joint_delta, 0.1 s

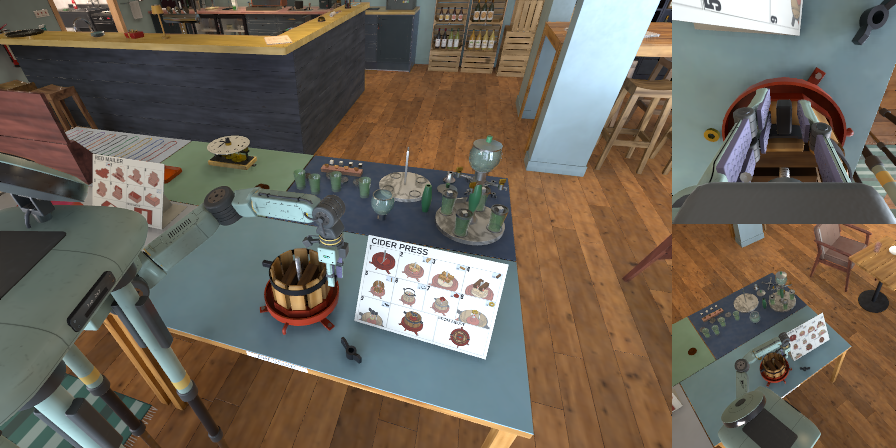R joints 39 108 85 74 -106 -99 -10, 350 -580 160, 0 -1 -100, -97 26 0, 29. Torso joints 608. Base. Camera -393 -665 952, 78 7 -62, 6 -100 -4

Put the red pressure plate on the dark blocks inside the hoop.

R509512489474493478501500
